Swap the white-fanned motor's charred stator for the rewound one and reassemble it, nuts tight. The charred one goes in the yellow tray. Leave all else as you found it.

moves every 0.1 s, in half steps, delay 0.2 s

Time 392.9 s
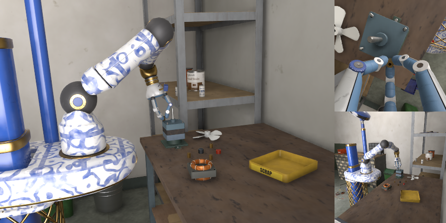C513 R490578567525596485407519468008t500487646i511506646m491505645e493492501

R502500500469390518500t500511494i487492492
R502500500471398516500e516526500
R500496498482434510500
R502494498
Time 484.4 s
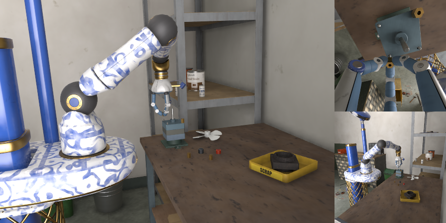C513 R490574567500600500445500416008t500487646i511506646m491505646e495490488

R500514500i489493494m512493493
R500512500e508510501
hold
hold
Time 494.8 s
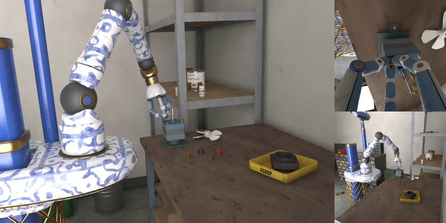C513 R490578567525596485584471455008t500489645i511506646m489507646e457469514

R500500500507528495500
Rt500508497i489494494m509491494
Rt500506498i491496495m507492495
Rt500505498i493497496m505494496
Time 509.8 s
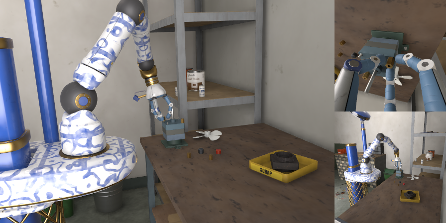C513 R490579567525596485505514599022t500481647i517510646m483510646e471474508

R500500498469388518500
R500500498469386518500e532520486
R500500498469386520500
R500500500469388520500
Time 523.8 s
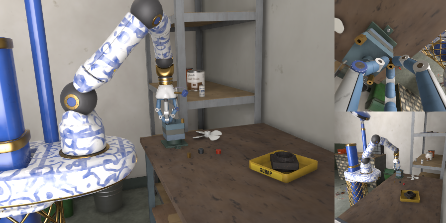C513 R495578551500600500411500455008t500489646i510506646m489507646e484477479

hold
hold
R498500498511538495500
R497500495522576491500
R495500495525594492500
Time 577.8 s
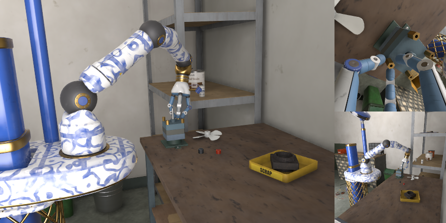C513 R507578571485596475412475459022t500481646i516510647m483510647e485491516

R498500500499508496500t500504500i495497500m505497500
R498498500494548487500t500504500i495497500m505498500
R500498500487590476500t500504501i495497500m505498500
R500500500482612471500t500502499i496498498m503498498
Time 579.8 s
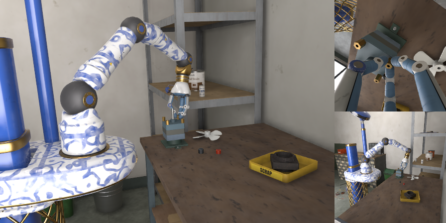C513 R507579571485596475599516499008t500487646i509505645m488506647e466486531

R498500498480616471500
R498500500480616469500
R500500498480616469500
R500500498480618469500t500508496i488493493m515489490
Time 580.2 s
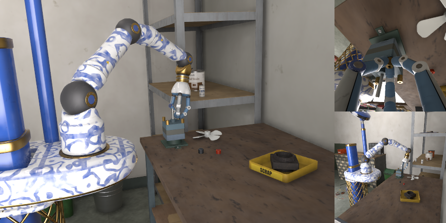C513 R507579571485596475564491424008t500488645i509506646m488506647e461488536

R498500498482610471500
R498500500488568482500
R500500500495526493500
hold
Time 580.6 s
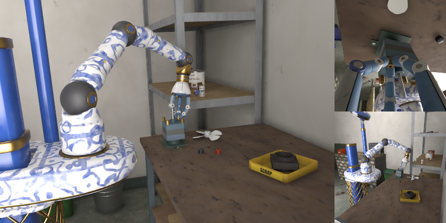C513 R507579571485596475488473404008t500488645i509506647m489506647e457489539

hold
R500500500500498500500t500506498i490495495m511492493
Rt500502499i497498498m504497498
R500500500500498500500t500499500i501500500m499500500
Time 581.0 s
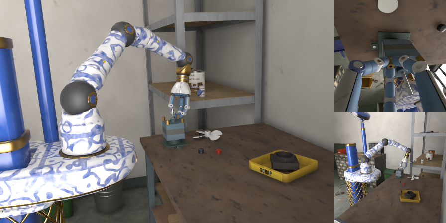C513 R507579571485596475483473405008t500489645i510506647m489506647e457489539

R500500500502490502500t500499500i501500500m499501500
R500500500506454513500t500498500i501501500m498501500
R500500500513412524500t500497500i502501500
R500500500518392529500t500496499i504502499m497502499
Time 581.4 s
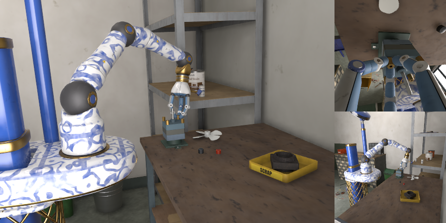C513 R507579571485596475490474404011t500487645i511507647m487507648e458489539

R498500500518388529500t500496500m497502499
R500500500518386529500t500499500
R500500500518386531500t500500501i503501500
R500500500518386531500t500499501
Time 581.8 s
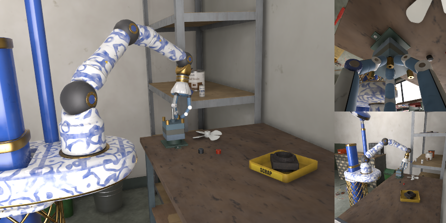C513 R507579571485596475565490424019t500483645i514509646m484509647e462487535

R500500500518386531500
R500500500518386531500t500498501
R500498500518388531500m501500500
R500498500518388531500
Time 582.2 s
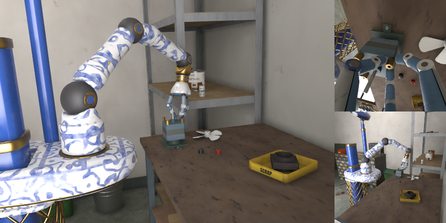C513 R507579571485596475599515498022t500482646i517510647m483509647e467487531

R498500500518386531500
R498500500518386531500
R500500500518388529500
R500500498518388529500
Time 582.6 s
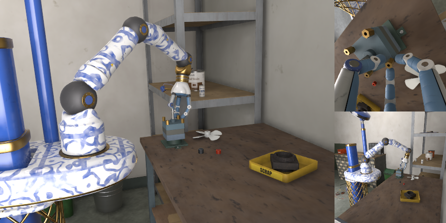C513 R507579571485596475562529572022t500481646i517510647m484509647e471486527

R500500498518386531500
R500498498518386531500
R500500500518386531500
R498500500518388531500
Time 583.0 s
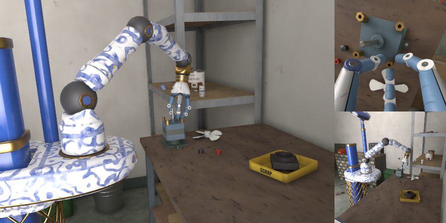C513 R507579571485596475482522596022t500481646i517510647m484509647e476487523

R500500500518388531500
R502498498518386529500
R500500498518386529500
R500500500516388529500
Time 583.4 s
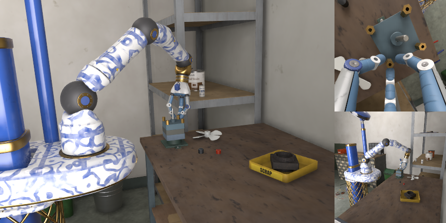C513 R507579571484596475414500552022t500481646i517510647m484509647e481489519

R500500500516396529500
R500500500512432518500
R500500498505474507500
hold
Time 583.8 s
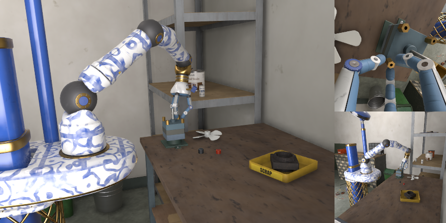C513 R507579571485596475405479477022t500481646i517510647m484509647e485491516

hold
Rt500502500i498499500m503498500
R500498500498504500500t500505500i496498500m505497500
hold
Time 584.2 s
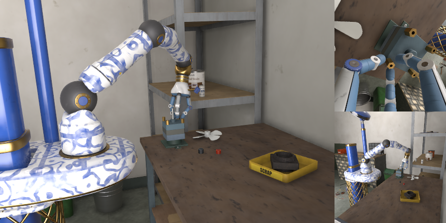C513 R507579571485596475407478472021t500481646i517510647m484509647e485491516

R500500500498508498500t500505500i495497500m505497500
R498500500494546487500t500505500i495497500m505497500
R498500500485590476500t500505500m501500500
R500500500482612469500t500501499i498499499m503498498
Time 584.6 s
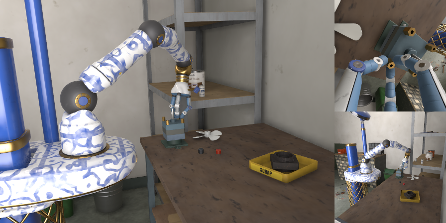C513 R507579571485596475403481486011t500487647i512507647m488507648e484490517

R500500500482616469500t500505497i493497496m508495496
R498500500482618469500t500509494i488494492m512491492
R500500500482618469500t500512494i485493491m514490491
R500498500482616469500
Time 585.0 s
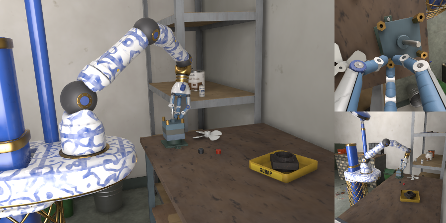C513 R507579571485596475424505565009t500487647i511506647m490507647e479488521

R500498500482616469500
R500498500480616469500i487495493
R500498500480616469500
R500498500482616469500
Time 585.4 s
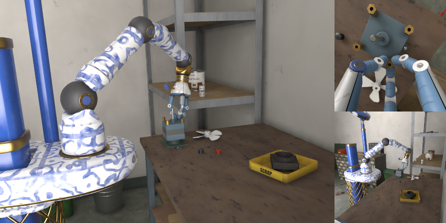C513 R507579571485596475501525597008t500487647i511505646m490506646e474487524

R500498500482616469500
R500498500482618469500i488496494m512490492
R500500500480618469500
R500498500480616469500e472504524
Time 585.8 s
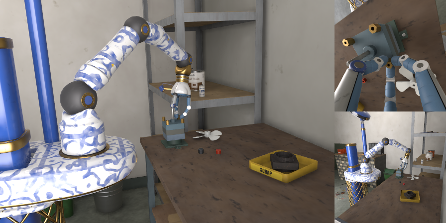C513 R507579571485596475578527557008t500487647i510505645m490506646e470486528

R500500500482616471500i490496496
R500500500482616469500
R500500500480616469500
R500500500480618469500t500512494i491495496m515490491
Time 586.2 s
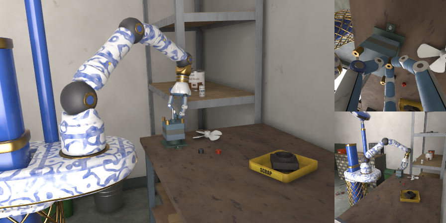C513 R507579571485596475596509475008t500487647i509506645m489506647e465487532

R500500498482616469500
R500500498482616469500
R500500498482610471500t500510494i491493494m515489489
R500500500488570482500
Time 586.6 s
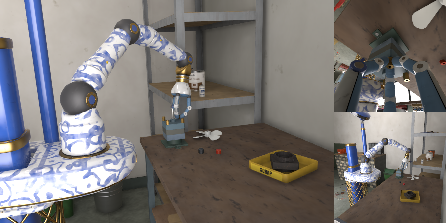C513 R507579571485596476543484411008t500489646i509507646m489506648e460488536

R500500500495526493500
hold
hold
Rt500507497i492495496m511491493
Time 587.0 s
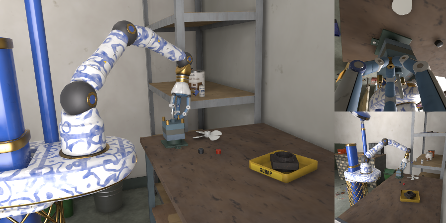C513 R507579571485596475513477403008t500489645i510506646m489506647e458489538

R500500500500498500500t500502499i497498499m504497498
Rt500499500i501500500m499500500
R500500500500490502500t500499500i501500500m499501500
R500500500506452513500t500498500i502501500m499501500
R500500500513412524500t500498500m498501500
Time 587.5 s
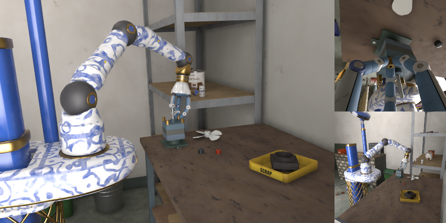C513 R507579571485596475514477404011t500488645i511507647m487507648e459489538

R500500498518392529500t500496500i503502499m497502499
R500500500518388529500m497502499
R500498500518386531500
R500498500518386531500i502501501m498501500
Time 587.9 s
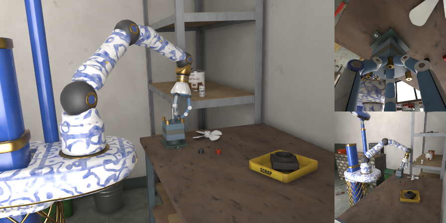C513 R507579571485596475571493430016t500484646i513508646m485509647e463487534

R500500500518386531500t500499501i502500501
R500500500518388529500t500498501
R500500500518388531500
R498498498518388531500m501500499
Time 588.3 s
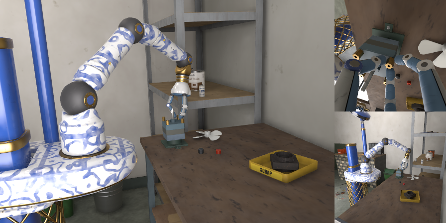C513 R507579571485596475598517506021t500483646i516509646m483510647e467486530

R500498498518386531500
R500500500518386529500
R500500500518388529500
R498500500518386531500
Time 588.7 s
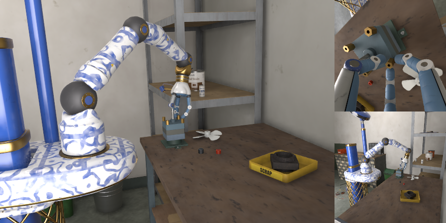C513 R507579571485596475556529578021t500481646i516509646m484510646e472486526

R500500498518386531500
R500500500518386531500
R500500500516388531500
R500498500518388529500
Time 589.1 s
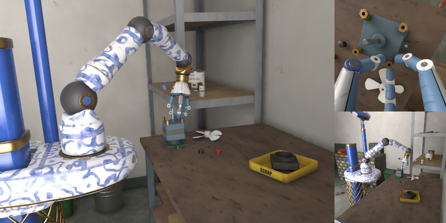C513 R507579571485596475474520594021t500481646i516509646m484510646e477487523

R500498498518388529500
R498500498518386531500
R500500500518386531500
R502500500518386531500
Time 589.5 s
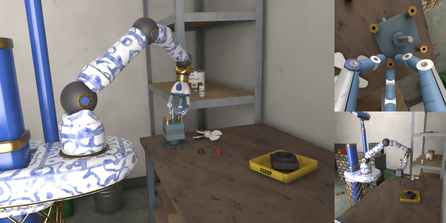C513 R507579571485596475411498545021t500481646i516509646m484510646e481489519

R500500498518386529500
R500500500516394527500
R500498500510432518500
hold
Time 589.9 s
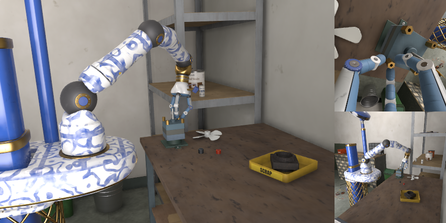C513 R507579571485596475410477463021t500481646i516509646m484510646e486492516

hold
hold
Rt500505500i496498500m503498500
R500500500500502500500
Ri496498500
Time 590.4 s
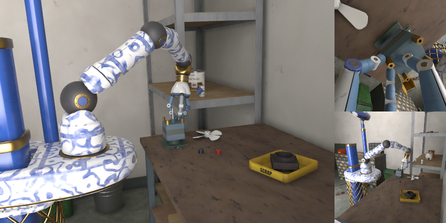C513 R507579571485596475420473446021t500481646i516509646m484510646e486492515

Rt500505500i496497500m503498500
Rt500505500i496497500m503498500
R498500500498508498500t500501500i498499500m503498500
R498500500494546489500t500502499i498499499m501499500
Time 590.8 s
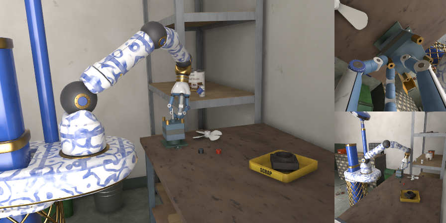C513 R507579571485596475420473446012t500487647i512507647m487508646e487492515

R498500500487586478500t500508496i490494494m508495495
R498500500484606471500t500515492i482490488m515491490
R498500500482608469500t500518489i477488484m520488486
R500498500482610471500t500518490m518489488
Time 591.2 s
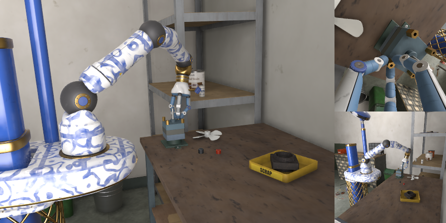C513 R507579571485596475403481486009t500488647i511506647m489507646e484490517

R500498500482610471500i478489485
R500498500484610471500
R498498502484610469500
R498498502482610471500
